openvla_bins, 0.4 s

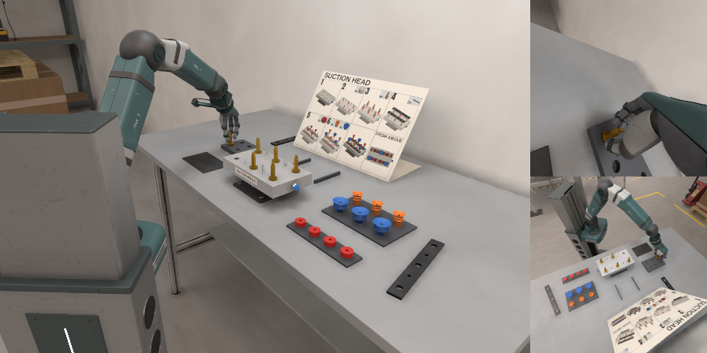R -129 -147 1385, 0 90 43, 37 -40 84, 23, tips 15 28 124, 24 66 125, 6 66 125. Base. Camera 511, -1 -90 -43

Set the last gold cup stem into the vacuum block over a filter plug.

128 128 128 128 128 128 31 128 132 128 128 122 128 128 123 128 128 128 128
